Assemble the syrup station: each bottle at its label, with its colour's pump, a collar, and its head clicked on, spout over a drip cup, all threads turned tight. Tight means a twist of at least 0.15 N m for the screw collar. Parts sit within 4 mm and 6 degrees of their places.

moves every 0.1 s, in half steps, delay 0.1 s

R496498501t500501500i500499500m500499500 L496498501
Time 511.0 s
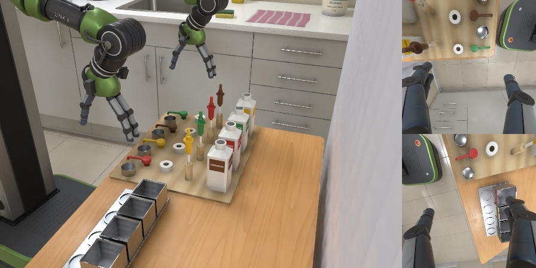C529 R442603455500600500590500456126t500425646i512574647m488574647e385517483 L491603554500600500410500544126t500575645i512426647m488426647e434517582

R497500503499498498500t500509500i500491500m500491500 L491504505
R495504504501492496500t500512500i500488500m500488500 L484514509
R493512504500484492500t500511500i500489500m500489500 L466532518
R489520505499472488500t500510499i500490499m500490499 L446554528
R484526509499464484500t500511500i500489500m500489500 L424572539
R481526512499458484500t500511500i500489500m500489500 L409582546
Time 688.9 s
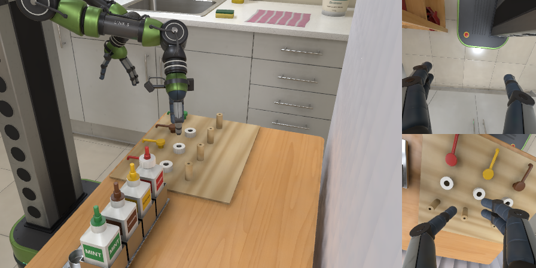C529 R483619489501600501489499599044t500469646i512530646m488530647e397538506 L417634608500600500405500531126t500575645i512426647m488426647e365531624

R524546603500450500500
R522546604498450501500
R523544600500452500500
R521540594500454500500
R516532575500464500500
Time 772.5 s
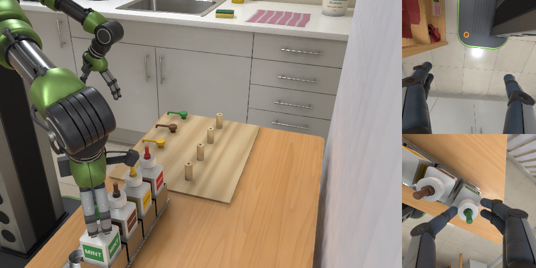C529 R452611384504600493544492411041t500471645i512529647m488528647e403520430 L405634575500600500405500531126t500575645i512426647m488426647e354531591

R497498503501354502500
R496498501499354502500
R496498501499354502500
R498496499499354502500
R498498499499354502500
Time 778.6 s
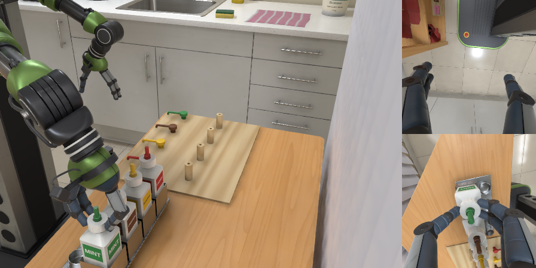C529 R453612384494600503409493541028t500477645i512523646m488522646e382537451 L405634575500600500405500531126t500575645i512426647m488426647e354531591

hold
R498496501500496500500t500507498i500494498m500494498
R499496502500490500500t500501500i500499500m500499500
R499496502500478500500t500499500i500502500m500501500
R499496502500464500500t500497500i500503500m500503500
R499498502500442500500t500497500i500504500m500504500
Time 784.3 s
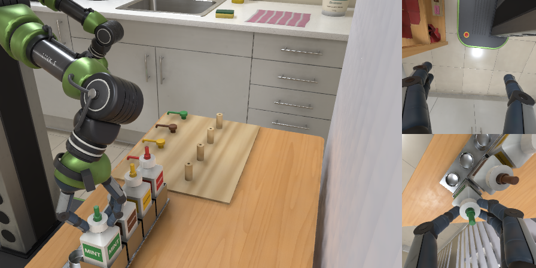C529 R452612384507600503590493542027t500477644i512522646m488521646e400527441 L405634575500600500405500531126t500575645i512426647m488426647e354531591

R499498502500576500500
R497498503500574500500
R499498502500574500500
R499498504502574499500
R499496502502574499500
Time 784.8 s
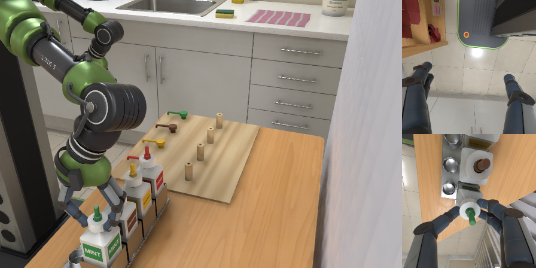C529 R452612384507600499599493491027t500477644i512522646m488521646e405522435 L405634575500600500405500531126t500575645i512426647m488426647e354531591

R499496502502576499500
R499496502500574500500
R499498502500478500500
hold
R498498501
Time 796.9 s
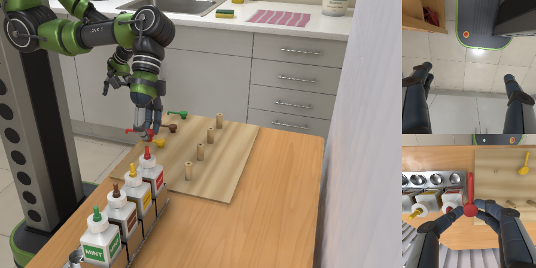C529 R468600445499600504524496597017t500483644i512517646m488517646e393555493 L419649602500600500405500531126t500575645i512426647m488426647e368546618

R508450456
R503472476500500500500
R501486489
hold
hold
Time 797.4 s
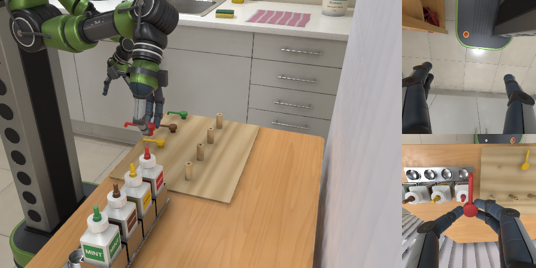C529 R470592437499600504524496597017t500483644i512517646m488517646e399553489 L419649602500600500405500531126t500575645i512426647m488426647e368546618

hold
hold
Rt500517493i500484494
hold
R497498503
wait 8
R496506495
R492514488500498500500
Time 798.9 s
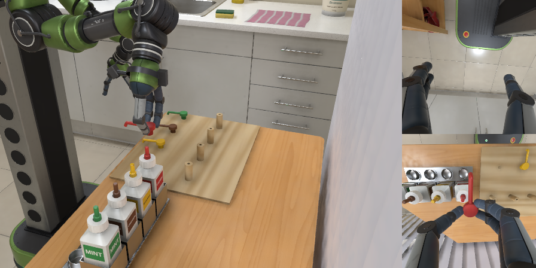C529 R470592438499600504524496597017t500483644i512517646m488517646e399553489 L419649602500600500405500531126t500575645i512426647m488426647e368546618

R491522482502496499500
R489526478502494499500
R491528484
R495526489
R497524497
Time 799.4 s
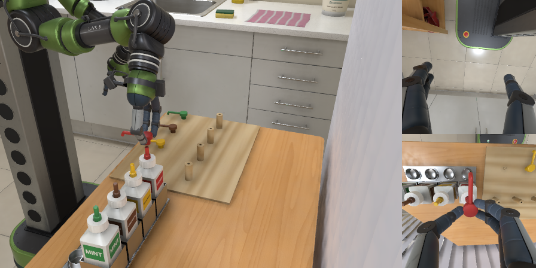C529 R468597434499600505521495598017t500483644i512517646m488517646e398553488 L419649602500600500405500531126t500575645i512426647m488426647e368546618

R498520499
R498514501
hold
hold
R498504501
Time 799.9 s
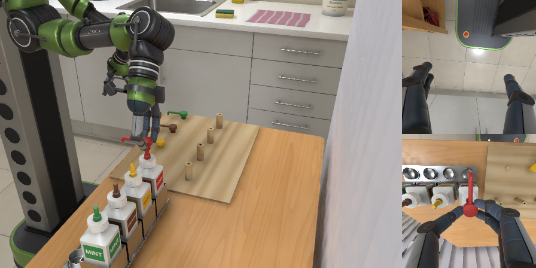C529 R468600434499600505521495598017t500483644i512517646m488517646e397553488 L419649602500600500405500531126t500575645i512426647m488426647e368546618

hold
hold
R498510501
R498516501
R498524501
R498528501
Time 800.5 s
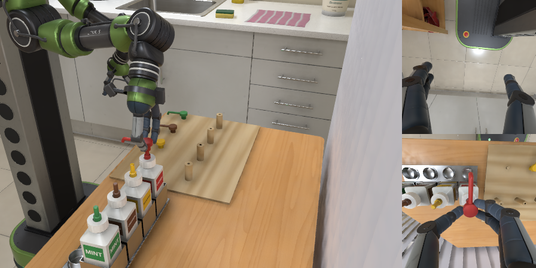C529 R469600434499600505521495598017t500483644i512517646m488517646e397553488 L419649602500600500405500531126t500575645i512426647m488426647e368546618

hold
R498518501
R498510501
R498506501
R498500501
R498496501
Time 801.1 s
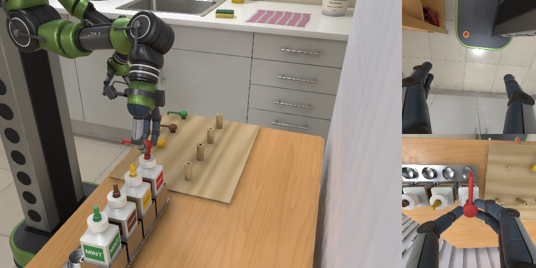C529 R469602434499600505521495598017t500483644i512517646m488517646e397553488 L419649602500600500405500531126t500575645i512426647m488426647e368546618

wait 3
R498496501t500514495i500489496m500488496
Rt500505499i500496499m500496499
R498496501t500499500i500501500m500501500
R498494501t500498500i500502500m500502500
R499484502t500497500i500503500m500503500
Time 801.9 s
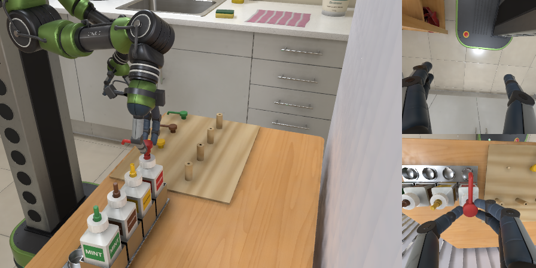C529 R468601434499600505521495598019t500482644i512518646m488518646e397553488 L419649602500600500405500531126t500575645i512426647m488426647e368546618

R497472505t500496500i500504500m500504500
R499464519t500492500i500508500m500508500
R498462536498500501500t500493501
R498474563
R498492584t500497501
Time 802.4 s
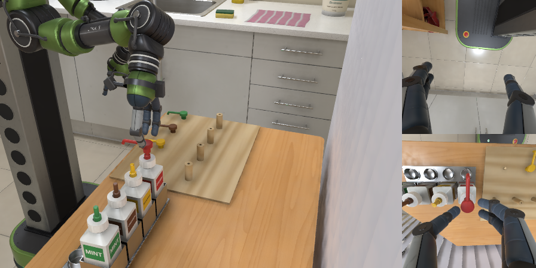C529 R469596436499600505521495598034t500474645i512525646m488526646e397554489 L419649602500600500405500531126t500575645i512426647m488426647e368546618

R496520599498500501500
R496542606498502499500
R497560609
R497570609
R497574611500502500500
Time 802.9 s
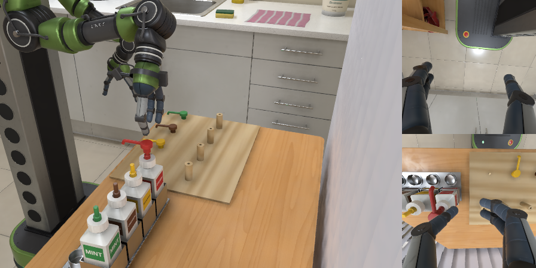C529 R468600455499600503522497598039t500471646i512528646m488528646e391555495 L419649602500600500405500531126t500575645i512426647m488426647e368546618

R497576611500502500500
R495576612499502498500
R495576612499502498500
R495576612498502499500
R497576611
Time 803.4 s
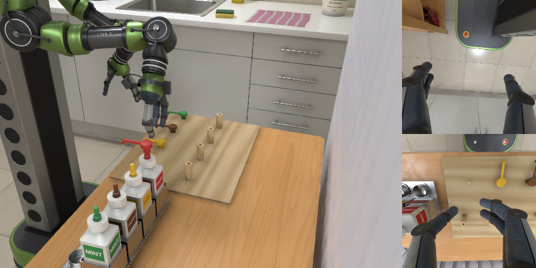C529 R468616477499600502523498597039t500471646i512528646m488528646e387556499 L419649602500600500405500531126t500575645i512426647m488426647e368546618

R498572605
R497564597
R498550578
R498536557499502498500
R497520532
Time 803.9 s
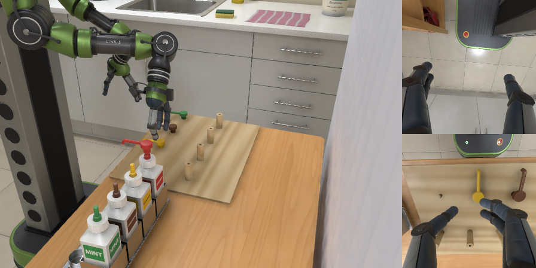C529 R468630498499600500524500597039t500471646i512528646m488528646e389556502 L419649602500600500405500531126t500575645i512426647m488426647e368546618

hold
R497502505502500499500
hold
hold
hold
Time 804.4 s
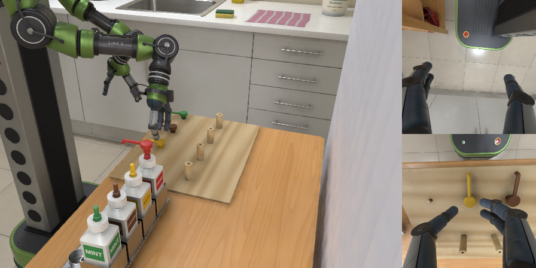C529 R468632502500600500525500597039t500471646i512528646m488528646e390556503 L419649602500600500405500531126t500575645i512426647m488426647e368546618

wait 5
R499500498
hold
hold
hold
R499508498
R498516499
R498530499498500501500
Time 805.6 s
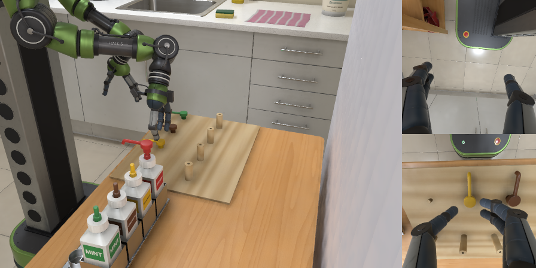C529 R468633501500600500524500597039t500471646i512528646m488528646e390556503 L419649602500600500405500531126t500575645i512426647m488426647e368546618

R498538501
R500538500
R500532500
hold
hold
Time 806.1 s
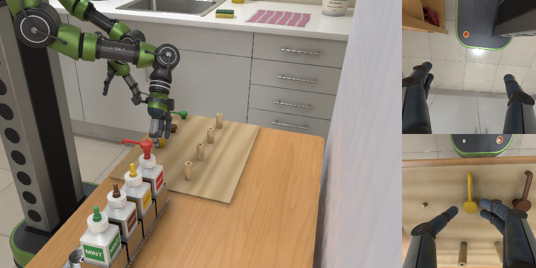C529 R468639501500600500524501597039t500471646i512528646m488528646e393555504 L419649602500600500405500531126t500575645i512426647m488426647e368546618

hold
R498500501
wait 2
R500500500t500509500i500492500m500492500
R499502498t500512500i500488500m500488500
Rt500512500i500488500m500488500
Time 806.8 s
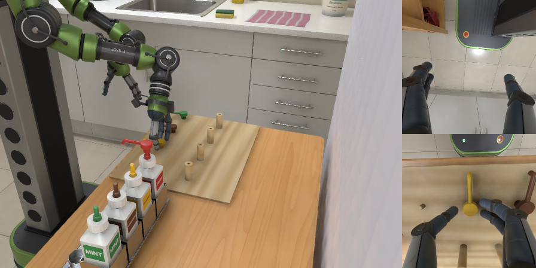C529 R468641501500600500524500597037t500473646i512526646m488527646e393555504 L419649602500600500405500531126t500575645i512426647m488426647e368546618

Rt500504499i500498500m500498500
R498500501t500509496i500493497m500494497
R498498501t500516493i500487495m500488495
R498486501t500519491i500484494m500484494
R499472496i500484494
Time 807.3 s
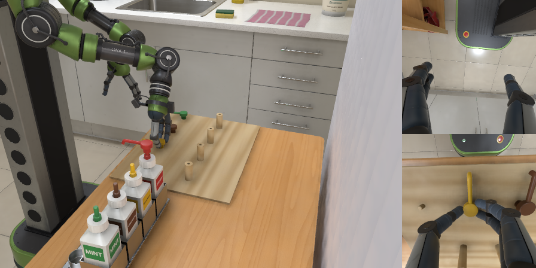C529 R468641501500600500524500597019t500483645i512519646m488519646e393555504 L419649602500600500405500531126t500575645i512426647m488426647e368546618

R498458486t500516493i500485495m500486495
R497448470t500511496i500488496m500489496
R496438443
R495430418502498499500
R493426400
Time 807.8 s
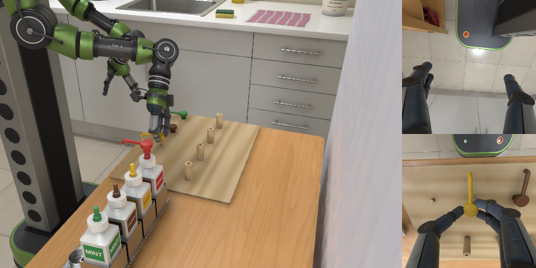C529 R468633497500600500524500597018t500484644i512519646m488518646e390556502 L419649602500600500405500531126t500575645i512426647m488426647e368546618

R493422392502500501500t500514495i500486496m500487496
R492422388t500516493i500485494m500485495
R493420385t500518492i500483493m500484494
R493420385500500500500 L500500500
R494420387i500484494
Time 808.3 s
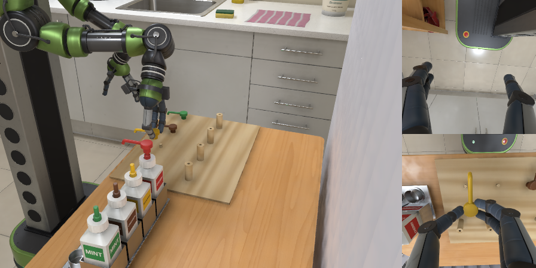C529 R467618476500600502524498597017t500484644i512518646m488518646e386556499 L419649602500600500405500531126t500575645i512426647m488426647e368546618

R494420387500500500500
R492420388501500502500
R491422386
R493424385501500502500
R493434383
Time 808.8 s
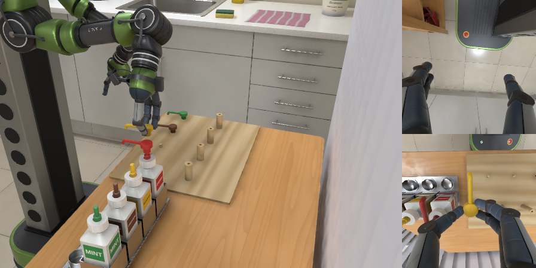C529 R466603456499600503524497597017t500484644i512518646m488518646e389556495 L419649602500600500405500531126t500575645i512426647m488426647e368546618

R493448383500500500500
R491468384
R492482390500500500500
R494492408
R495496433500500500500
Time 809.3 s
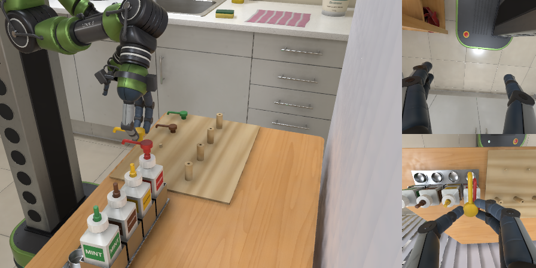C529 R465592430499600504524496597017t500484644i512518646m488518646e397553487 L419649602500600500405500531126t500575645i512426647m488426647e368546618

R497498461
hold
hold
hold
hold
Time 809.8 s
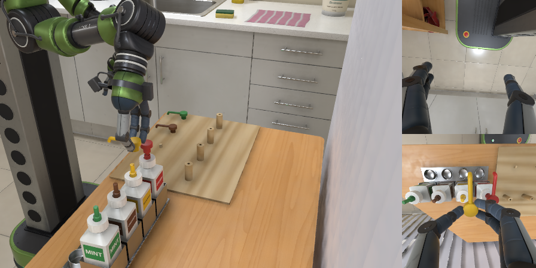C529 R464592421499600505524496597017t500484644i512518646m488518646e399552483 L419649602500600500405500531126t500575645i512426647m488426647e368546618

hold
hold
R497498503
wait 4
Rt500517493i500483493
hold
hold
hold
R496506495
R495514489
R492522481500498500500
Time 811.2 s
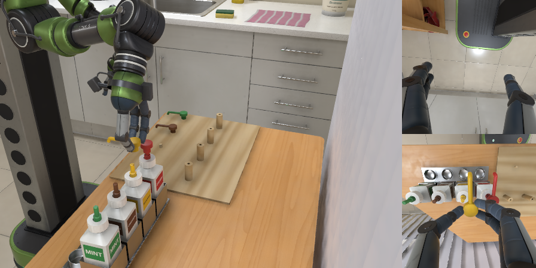C529 R464592421499600504524496597017t500484644i512518646m488518646e399552483 L419649602500600500405500531126t500575645i512426647m488426647e368546618

R491526478499498498500
R492526481
R495526489
R496524495
R498520499
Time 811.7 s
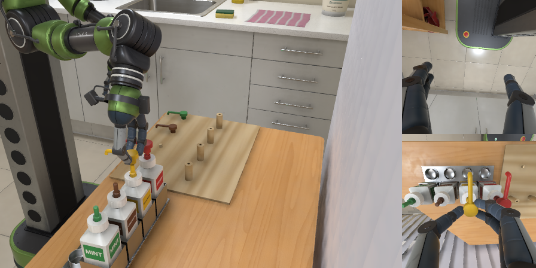C529 R463598417499600504523496597017t500484644i512518646m488518646e399552482 L419649602500600500405500531126t500575645i512426647m488426647e368546618

R498514501
hold
hold
hold
hold
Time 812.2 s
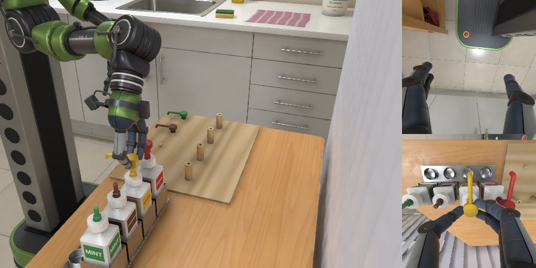C529 R463600417499600504523496597017t500483644i512518646m488518646e399552482 L419649602500600500405500531126t500575645i512426647m488426647e368546618

hold
R499508502
R499516502
R499524502
R499528502
hold
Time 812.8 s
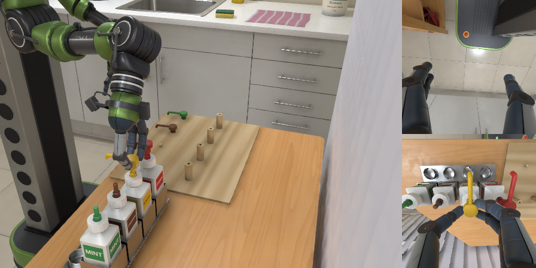C529 R463601417500600504523496597017t500483644i512518646m488518646e398552483 L419649602500600500405500531126t500575645i512426647m488426647e368546618

hold
R498510501
R498504501
R498500501
R498496501
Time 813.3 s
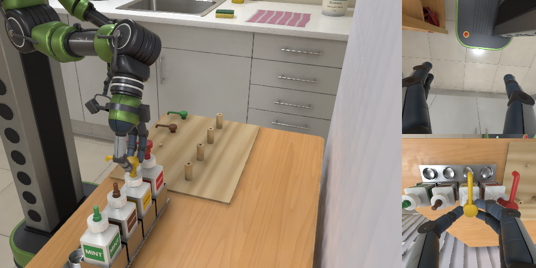C529 R463602417500600504523496597017t500483644i512518645m488518646e398552483 L419649602500600500405500531126t500575645i512426647m488426647e368546618

hold
R499496502
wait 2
Rt500514495i500485495m500486495
Rt500510497i500488496m500489496
Rt500505498i500494498m500494498
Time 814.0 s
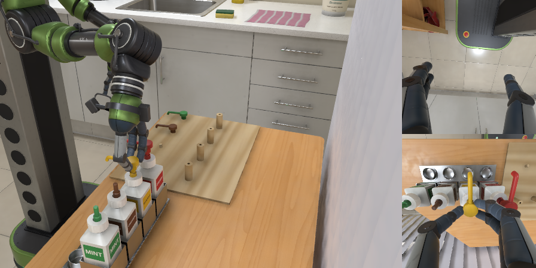C529 R463601417499600504523496597017t500483644i512518646m488518646e398552483 L419649602500600500405500531126t500575645i512426647m488426647e368546618

R498496501t500501500i500500499m500499500
Rt500499500i500502500m500502500
Rt500498500i500503500m500503500
R499490502t500497500i500503500m500504500
R499478502t500492500i500508500m500508500
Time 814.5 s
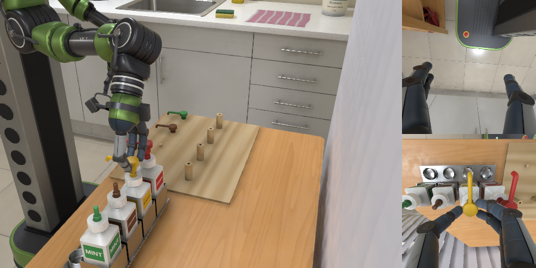C529 R463601417499600504523496597023t500480645i512520646m488520646e398552483 L419649602500600500405500531126t500575645i512426647m488426647e368546618

R499466511t500492500
R502462527
R504468555t500497500
R507480588498500501500t500498500
R511490614
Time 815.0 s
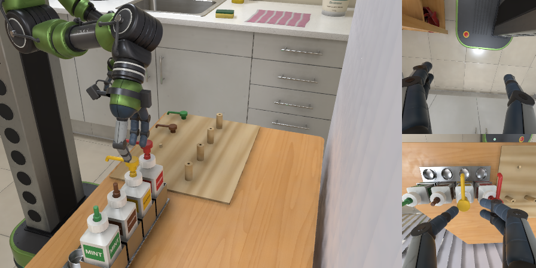C529 R464595422499600504523496597038t500472645i512528646m488527646e398552484 L419649602500600500405500531126t500575645i512426647m488426647e368546618

R511496630
R512506634
R511520630500500500500
R513536628
R514548625
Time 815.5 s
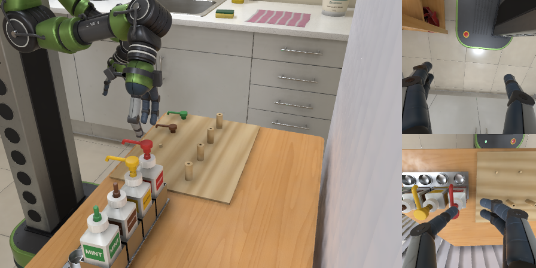C529 R467596447499600502523498597040t500471645i512528646m488528646e392555493 L419649602500600500405500531126t500575645i512426647m488426647e368546618

R512554626500500500500
R512556626
R512558626
R512558626
R512558626499500498500
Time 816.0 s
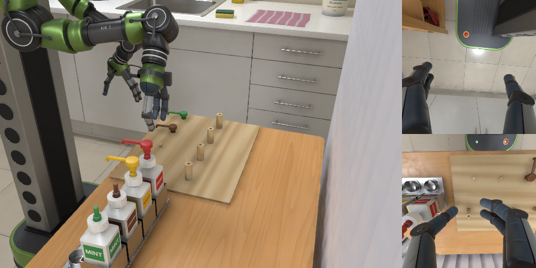C529 R470607472499600502523499597040t500471645i512528646m488528646e389556498 L419649602500600500405500531126t500575645i512426647m488426647e368546618

R512558626
R512558626
R512558626500502500500
R512558626
R512558626
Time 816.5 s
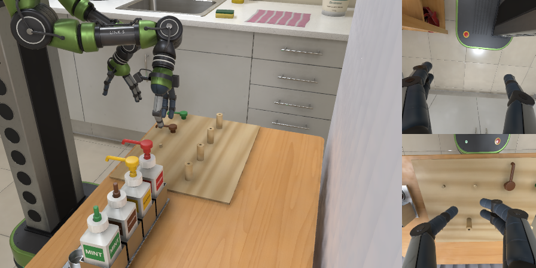C529 R473620498500600500524500597040t500471645i512528646m488528646e391555502 L419649602500600500405500531126t500575645i512426647m488426647e368546618

R512556624
R512552617500500500500
R509544600
R506534576
R504522549
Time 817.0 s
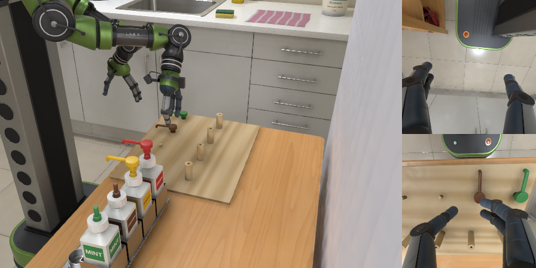C529 R475630521499600500524501597040t500471645i512528646m488528646e401553509 L419649602500600500405500531126t500575645i512426647m488426647e368546618

hold
hold
hold
hold
hold
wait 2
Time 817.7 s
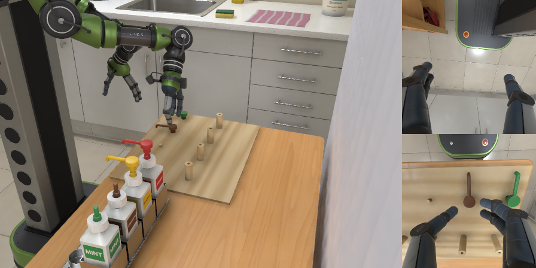C529 R476632526499600500524500597040t500471645i512528646m488528646e404551512 L419649602500600500405500531126t500575645i512426647m488426647e368546618

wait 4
R498500499
hold
hold
R497506497499500498500
R497516497
R497530497
R499538498
R498538499
